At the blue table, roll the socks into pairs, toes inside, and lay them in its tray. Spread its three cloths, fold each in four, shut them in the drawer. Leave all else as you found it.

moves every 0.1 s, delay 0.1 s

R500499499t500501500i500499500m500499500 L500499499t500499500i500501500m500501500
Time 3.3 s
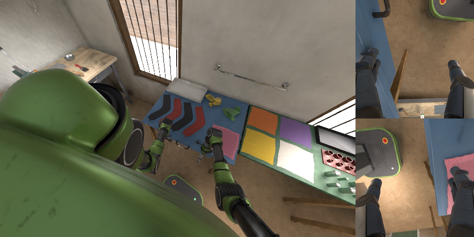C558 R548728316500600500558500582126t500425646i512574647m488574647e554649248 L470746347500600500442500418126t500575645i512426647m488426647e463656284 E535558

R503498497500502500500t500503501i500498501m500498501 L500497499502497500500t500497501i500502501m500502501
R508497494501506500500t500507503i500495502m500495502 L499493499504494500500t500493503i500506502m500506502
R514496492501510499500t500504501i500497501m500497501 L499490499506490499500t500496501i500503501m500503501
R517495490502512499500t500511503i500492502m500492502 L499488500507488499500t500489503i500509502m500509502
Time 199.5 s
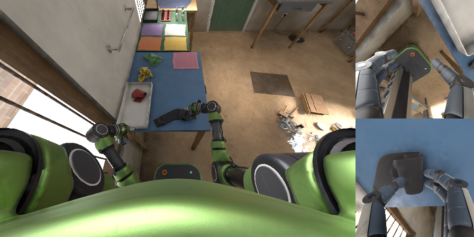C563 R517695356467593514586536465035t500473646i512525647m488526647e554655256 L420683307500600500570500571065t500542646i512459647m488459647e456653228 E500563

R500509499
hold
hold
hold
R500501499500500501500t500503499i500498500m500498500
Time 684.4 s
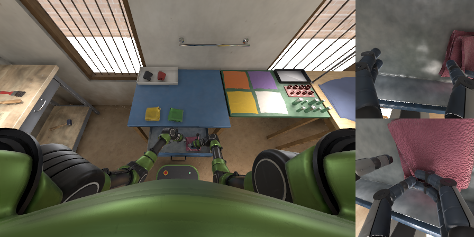C563 R527753315464593500593536501000t500494643i512509646m488505644e552653249 L497750325495600500600505498125t500572645i512429647m488429646e446653258 E500563

L503518499
L502517498
L501515499
L500509499
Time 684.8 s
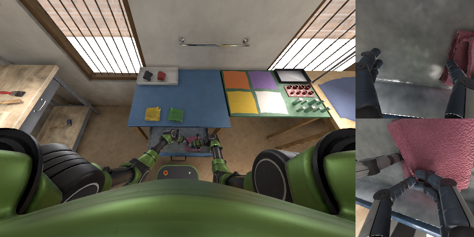C563 R527753315464593500593536501000t500494643i512509646m488505644e552653248 L499756325495600500600505498125t500572645i512429647m488429646e448653262 E500563

hold
hold
Lt500498501
hold
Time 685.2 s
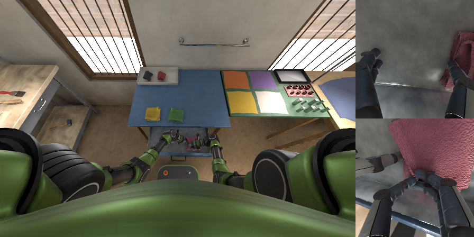C563 R527753315464593500593536501000t500494643i512509646m488505644e552653249 L499758325497600500600503498126t500573645i512429647m488429646e449652263 E500563

hold
R499500500 Lt500497502
R497500500 L499503498
R495500500
R494499499 Lt500496502
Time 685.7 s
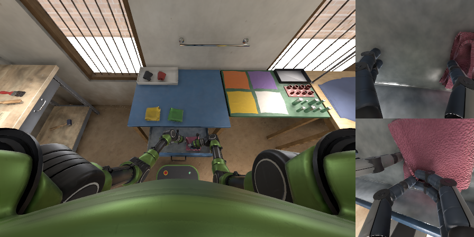C563 R527753315464593500593536501000t500494643i512509646m488505644e552653249 L499758325497600500600503498126t500573645i512429647m488429646e449652263 E500563

R494499499
R493500500
R493500500 Lt500496501
R493500500
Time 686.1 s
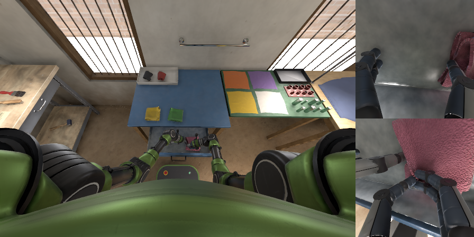C563 R525753315464593500593536501000t500494643i512509646m488505644e552653249 L499758325497600501600503498126t500573646i512429647m488429646e449652263 E500563

R494500500 Lt500495501
R495500500
hold
hold
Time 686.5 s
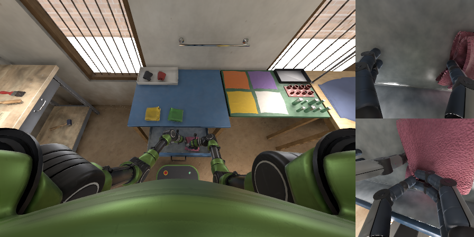C563 R522753315464593500593536501000t500494643i512509646m488505644e552653249 L499758325497600500600503498126t500573645i512429647m488429646e449652263 E500563

Lt500495502
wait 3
R499501499 Lt500494502
R498503499
R497504500
R497504500
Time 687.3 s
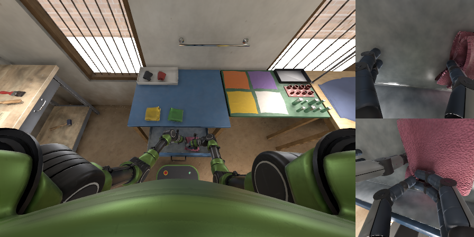C563 R522754315464593500593536501000t500494643i512509646m488505644e552653249 L499758325497600500600503498126t500572645i512429647m488429646e449652263 E500563

R497503500
hold
hold
hold
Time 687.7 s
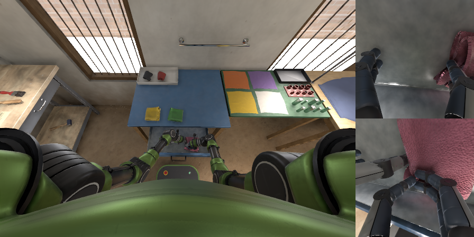C563 R521755316464593500593536501000t500494643i512509646m488505644e553653250 L499758325497600500600503498126t500572645i512429647m488429646e449652263 E500563

R499500499i500495498
R498499499t500501500i500497499m500502501
R497499499t500495501i500502500m500506502
R496499499t500491502i500505501m500509502
R496499500t500489502i500508501m500511502 Lt500494503
R497499500t500493502m500509502
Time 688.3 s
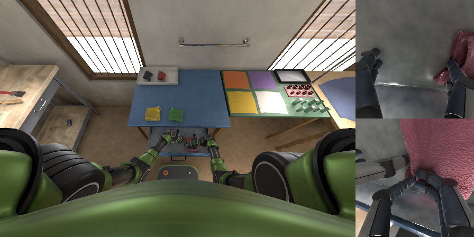C563 R520754315464593500593536501003t500490644i512511646m488508645e553653250 L499758325497600500600503498126t500572645i512429647m488429646e449652263 E500563

R497499500t500494500i500509500m500512501
R497498499t500496500i500508500m500511501
R498496499t500496500i500509500m500512501 Lt500493502
R501492499t500496500i500508500m500511500
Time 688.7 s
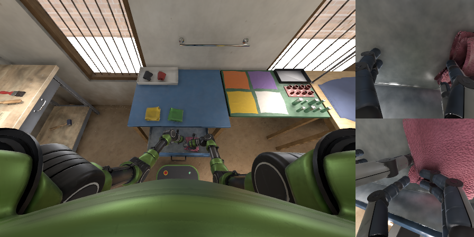C563 R519754316464593500593536501020t500481645i512519646m488518646e553653249 L499758325497600501600503498126t500572646i512429647m488429646e449652263 E500563

R504489499t500496500i500508500m500510500
R507485500t500494500m500510500
R510483500i500501500m500508500
R512482500i500498500m500500501
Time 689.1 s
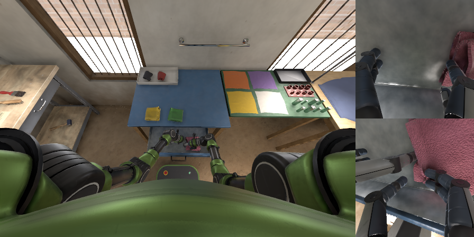C563 R520751315464593500593536501035t500476646i512528646m488529646e552653247 L499758325497600500600503498126t500572646i512429647m488429646e449652263 E500563

R509487499m500495500
R505493499m500494500
Lt500494501
Rm500498500
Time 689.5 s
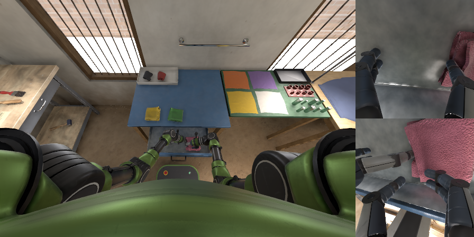C563 R523746315464593500593536501037t500473646i512526646m488528647e552653244 L499758325497600501600503498126t500572646i512429647m488429646e449652263 E500563

hold
Rm500499500
hold
R499500500 Lt500494503
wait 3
R502496502500500499500t500499500i500501500m500501500 L497499498t500493502
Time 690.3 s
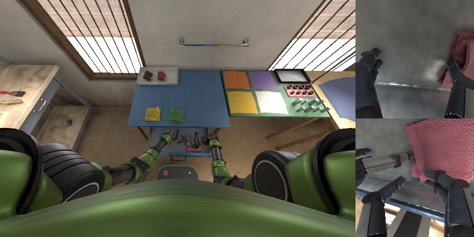C563 R523746316464593500593536501036t500473646i512526646m488526647e552653244 L499758325497600500600503498126t500572646i512429647m488429646e449652263 E500563

R504492503500501498500t500498500i500502500m500502500 L495493498t500496501m500501500
R506488504500501497500 L492487498t500495501i500504501m500504501
R508486505500501496500t500497500i500502500m500502500 L491483498t500498499i500504500m500503500
R509484505500501496500t500498500 L490480499t500499500i500503501m500503501
